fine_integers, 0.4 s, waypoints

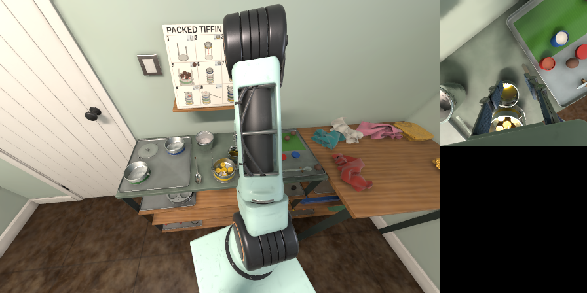R 483 -203 95, 11 -11 -99, -56 -83 3, 58. Base. Head -20 48. Camera -6 108 689, 63 -23 -74, -34 -94 0
48261,-20280,9494,29312,-8928,2033,5808,0,0,0,-3490,8386

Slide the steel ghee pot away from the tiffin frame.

50645,-15451,10321,26412,-12727,4259,8706,-5,1,0,-3486,8384
